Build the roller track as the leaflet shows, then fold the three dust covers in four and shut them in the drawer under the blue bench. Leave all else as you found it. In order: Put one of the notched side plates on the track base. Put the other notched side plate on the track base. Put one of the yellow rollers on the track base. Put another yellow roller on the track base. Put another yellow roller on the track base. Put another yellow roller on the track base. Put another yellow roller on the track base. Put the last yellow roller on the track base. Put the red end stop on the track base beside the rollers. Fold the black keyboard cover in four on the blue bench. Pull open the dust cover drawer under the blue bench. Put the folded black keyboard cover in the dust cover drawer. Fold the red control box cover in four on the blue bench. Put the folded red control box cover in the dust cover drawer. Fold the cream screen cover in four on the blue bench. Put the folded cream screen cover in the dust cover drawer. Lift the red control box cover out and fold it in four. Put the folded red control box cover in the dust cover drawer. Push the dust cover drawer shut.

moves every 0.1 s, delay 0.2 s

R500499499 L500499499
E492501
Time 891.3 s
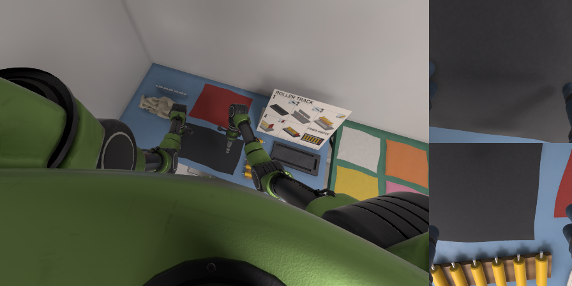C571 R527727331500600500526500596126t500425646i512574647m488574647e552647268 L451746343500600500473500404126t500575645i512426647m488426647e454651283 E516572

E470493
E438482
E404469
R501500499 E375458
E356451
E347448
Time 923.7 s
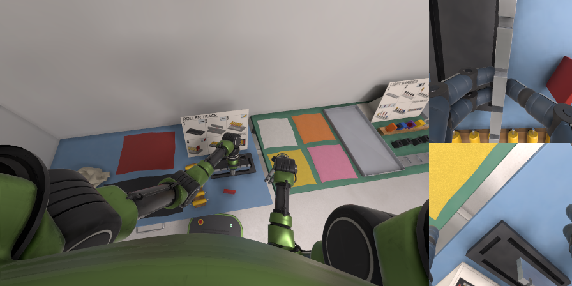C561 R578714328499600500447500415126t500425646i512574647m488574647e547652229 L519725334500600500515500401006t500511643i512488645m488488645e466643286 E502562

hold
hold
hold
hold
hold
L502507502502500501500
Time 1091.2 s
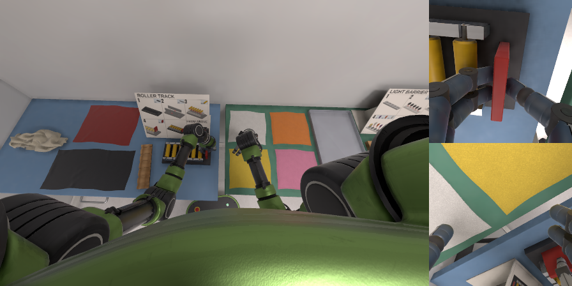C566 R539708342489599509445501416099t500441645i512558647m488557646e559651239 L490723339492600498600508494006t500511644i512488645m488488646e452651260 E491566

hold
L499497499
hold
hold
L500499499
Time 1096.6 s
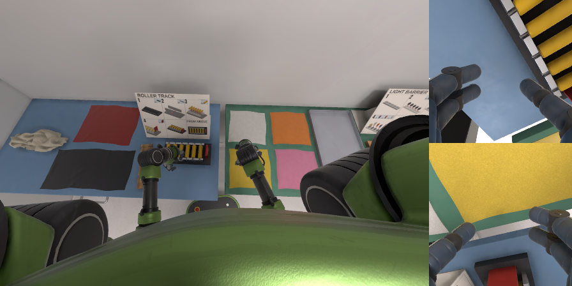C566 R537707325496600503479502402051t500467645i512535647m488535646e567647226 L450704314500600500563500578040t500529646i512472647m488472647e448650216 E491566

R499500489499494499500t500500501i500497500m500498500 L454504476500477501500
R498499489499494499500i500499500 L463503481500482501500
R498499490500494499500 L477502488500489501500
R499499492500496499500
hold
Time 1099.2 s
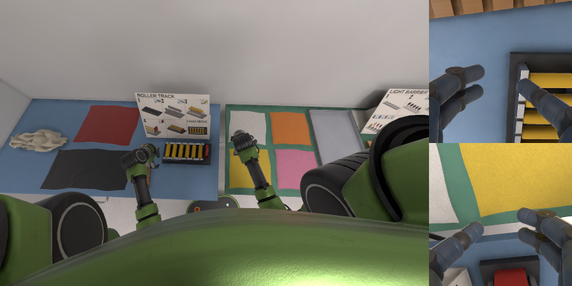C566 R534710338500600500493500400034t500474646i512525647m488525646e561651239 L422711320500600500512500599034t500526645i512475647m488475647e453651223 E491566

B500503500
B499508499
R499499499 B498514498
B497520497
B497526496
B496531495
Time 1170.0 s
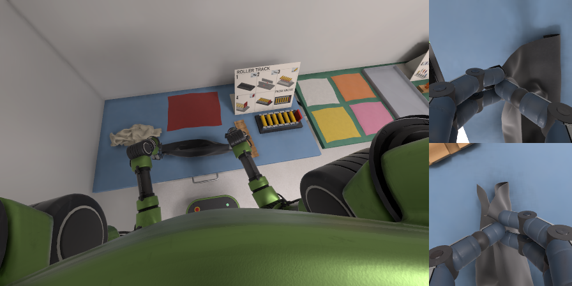C566 R523723348500600500498500400000t500496641i512507644m488505644e553657250 L421715331500600500508500600000t500503641i512495644m488495643e444656230 E491566

R505520475500501500500 L504529473500496500500
R505519476 L504528474
R504517477500501500500 L504527475500497500500
R504515480 L503523478500497501500
R503513483 L503520481
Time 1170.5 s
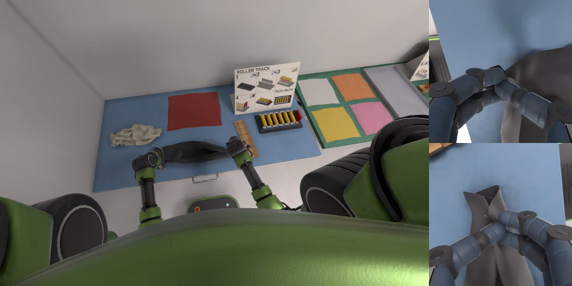C566 R524730339500600500497500400000t500496641i512507644m488505644e557656243 L423726321500600500503500600000t500503640i512495644m488495643e447655222 E491566

R503511486 L502516484
R502509487 L502513486500499500500
R502508488 L502512487
R502507489 L502511488500499500500
hold
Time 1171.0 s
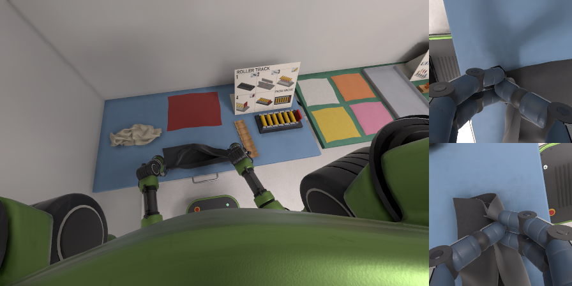C566 R526736332500600500496500400000t500496641i512507644m488505644e559655239 L423734314500600500500500600000t500503640i512495644m488495643e449653217 E491566

R501503495 L501504494
hold
hold
hold
L500500500
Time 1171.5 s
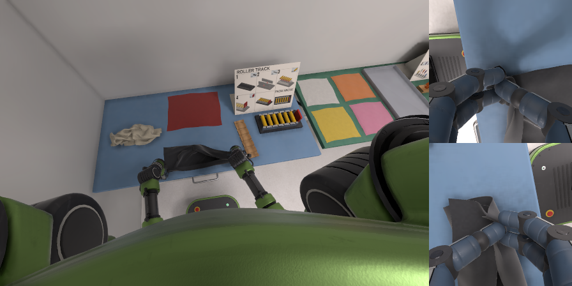C566 R526737330500600500496500400000t500496641i512506644m488505644e560654238 L424737311500600500500500600000t500503640i512495644m488495643e450653216 E491566

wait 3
R500500499
R501500498t500517490i500484492m500486492
Rt500511495i500489495m500490496
R501500497t500499501i500499500m500501500
Rt500490504i500507502m500509502
R500499497t500487504i500510502m500511502
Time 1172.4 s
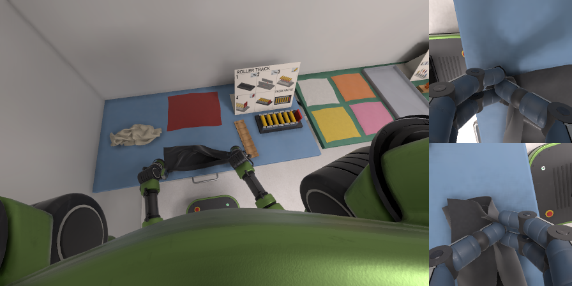C566 R526738329500600500496500400000t500495641i512507644m488506644e560654238 L424737311500600500500500600000t500503640i512495644m488495643e450653216 E491566

R500499498t500486504i500511502m500511502
R500499498t500493502i500506501m500506501
R501500498t500496500i500504500m500504500
R501499497t500497500i500504500m500504500
Rt500497500i500504500m500504500
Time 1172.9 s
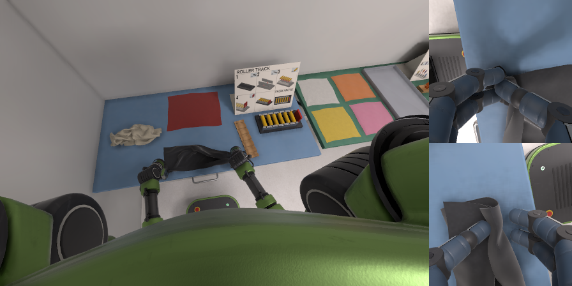C566 R526737328500600500496500400020t500481646i512517647m488518646e560654237 L424737311500600500500500600000t500503640i512495644m488495643e449653216 E491566

R500496498t500497500
R500493499
R500489500
R500485502
R500482505500501500500
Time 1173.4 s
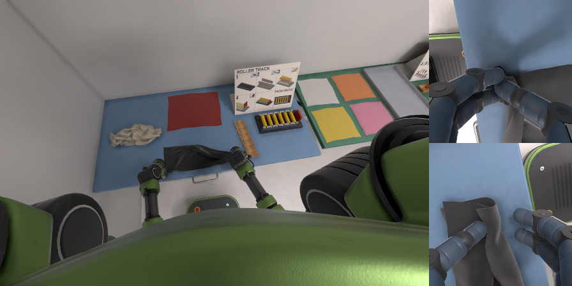C566 R526736328500600500496500400028t500477646i512522647m488522646e561654236 L424737311500600500500500600000t500503640i512495644m488495643e449653216 E491566

R500480510500504500500
R500480514500508500500
R500480519500511500500
R500482521500512500500
R499487517500509500500
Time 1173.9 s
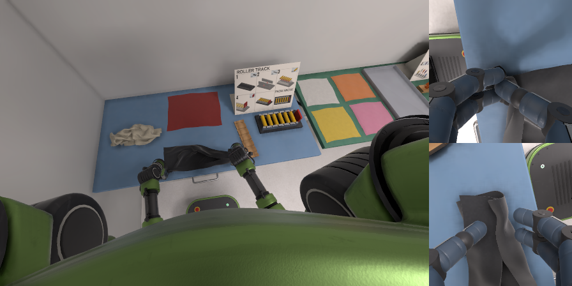C566 R526729331500600500491500400028t500477646i512522647m488522646e560654237 L424737311500600500500500600000t500503640i512495644m488495643e449653216 E491566

R500492509
hold
hold
hold
hold
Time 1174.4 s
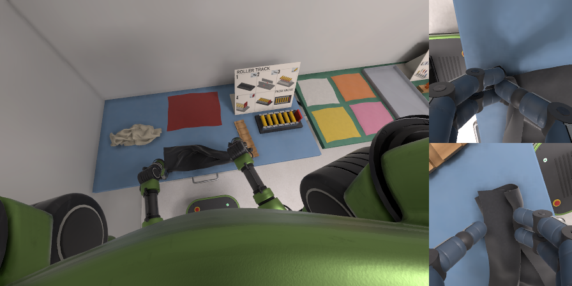C566 R526725336500600500482500402028t500477646i512522647m488522646e558655241 L424737310500600500500500600000t500503640i512495644m488495643e450653215 E491566

R502508498500495500500i500501500m500501500
R505517497500489500500t500499500
R507524495500486500500i500501500
R507525495500486500500
R505522497500490500500
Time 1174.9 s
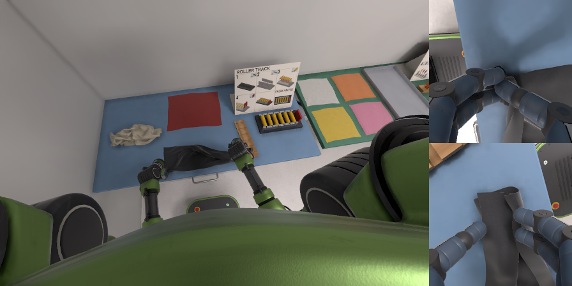C566 R527728336500600500488500401029t500476646i512522647m488522647e558655241 L424737310500600500500500600000t500503640i512495644m488495643e450653216 E491566

R503519498
R501516499
R500514499
R500511499
R500509499
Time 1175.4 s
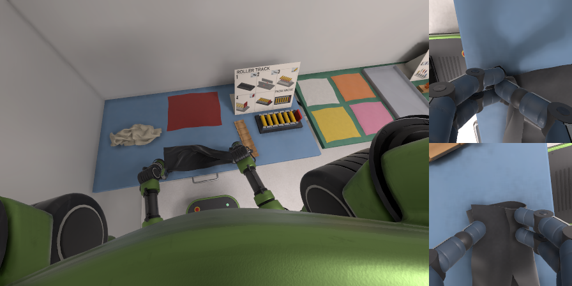C566 R529736335500600500499500400030t500476646i512523647m488523647e557655240 L424737311500600500500500600000t500503640i512495644m488495643e449653216 E491566

R500507499
R500505500
hold
hold
hold
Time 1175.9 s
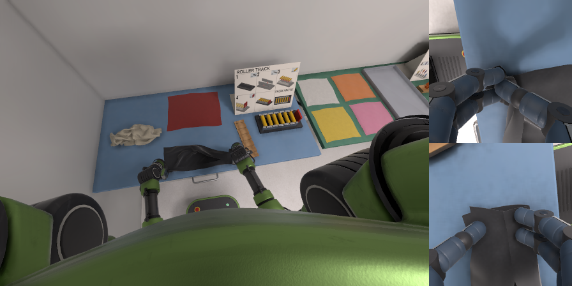C566 R528739335500600500499500400030t500476646i512523646m488523646e557655241 L424737311500600500500500600000t500503640i512495644m488495643e450653216 E491566

hold
R500503501t500497500i500503500m500503500
R500503502t500496500i500506500m500505500
R501503503t500495500i500507501m500507501
R501502503t500494500i500507501m500507501
R501502503t500493500i500509501m500508501
R500502503t500492500i500509501m500509501
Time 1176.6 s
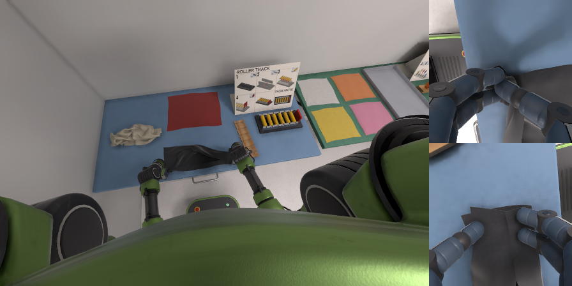C566 R528739336500600500499500400036t500473645i512526646m488526646e556655242 L424737311500600500500500600000t500503640i512495644m488495643e450653216 E491566

R500502503i500511501m500510501
R501502502t500496500i500511501m500510500
R501502502i500511501m500509500
R501503502t500496500i500511500m500510500
R501503502i500509500
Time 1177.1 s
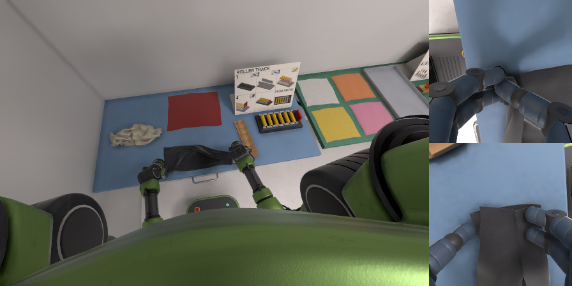C566 R528739337500600500499500400054t500465645i512535646m488535647e556656243 L424737311500600500500500600000t500503640i512495644m488495643e450653216 E491566

R501502502t500495500i500509500m500508500
R501502502t500497500
R501502502t500495500i500508500m500506500
R501502503i500505500
R501502503t500495500i500506500m500505500
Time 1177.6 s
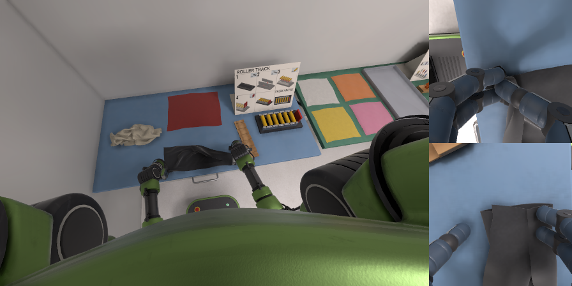C566 R528739339500600499499499400069t500459645i512545646m488545646e555656244 L424737311500600500500500600000t500503640i512495644m488495643e450653216 E491566

R500502503
R500502503t500495500i500505500m500504500
R501502502i500503501
R501501502
Ri500499501m500500501
